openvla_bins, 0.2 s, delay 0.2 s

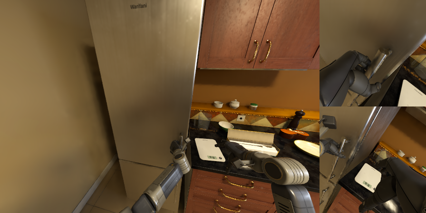R 308 248 524, -13 71 69, 0 -69 72, 96, tips 15 -12 123, 21 106 124, 4 106 125, -13 107 122, -28 104 102. L 152 263 726, 61 22 76, 71 28 -65, 32, tips 15 -23 124, 21 -69 125, 4 -70 125, -13 -70 122, -28 -74 109. Base. Head -13 23. Camera 810, 0 -92 -40

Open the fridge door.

128 128 128 128 128 128 255 128 128 128 128 128 128 128 128 128 128 128 128 128 128 128 128 128 128 128 128 128 51 128 126 128 128 131 128 128 130 128 128 125 128 128 130 128 128 128 128 128 128
